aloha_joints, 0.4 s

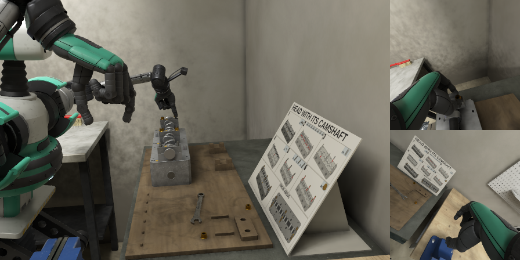R joints 103 87 -38 120 -81 108 -146, 348 -347 1215, 0 0 -100, 100 1 0, 30, tips 15 16 125, 15 78 126, 6 44 74, -10 40 66, -22 39 59. L joints 112 90 -94 108 49 -102 117, 454 563 1017, 30 10 -95, 19 -98 -4, 2, tips 16 -34 124, 16 -58 125, 7 -44 65, -10 -42 58, -22 -40 53. Torso joints 220. Base. Camera 461 -945 1341, 5 97 -26, 100 -6 -5
[1.954, 1.562, -1.638, 1.880, 0.862, -1.780, 2.044, 0.02, 0.016, -0.034, 0.124, 0.016, -0.058, 0.125, 0.007, -0.044, 0.065, -0.010, -0.042, 0.058, -0.022, -0.040, 0.053, 1.804, 1.513, -0.662, 2.097, -1.419, 1.880, -2.555, 0.32, 0.015, 0.016, 0.125, 0.015, 0.078, 0.126, 0.006, 0.044, 0.074, -0.010, 0.040, 0.066, -0.022, 0.039, 0.059, 0.220, 0.000, 0.000, 0.000]

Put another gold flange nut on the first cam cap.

[1.964, 1.762, -1.614, 1.954, 0.939, -1.406, 1.559, 0.00, 0.016, -0.041, 0.122, 0.017, -0.052, 0.123, 0.007, -0.044, 0.065, -0.010, -0.042, 0.058, -0.022, -0.040, 0.053, 1.812, 1.500, -0.657, 2.090, -1.422, 1.895, -2.552, 0.32, 0.015, 0.016, 0.125, 0.015, 0.078, 0.126, 0.006, 0.044, 0.074, -0.010, 0.040, 0.066, -0.021, 0.039, 0.060, 0.217, 0.000, 0.000, 0.000]
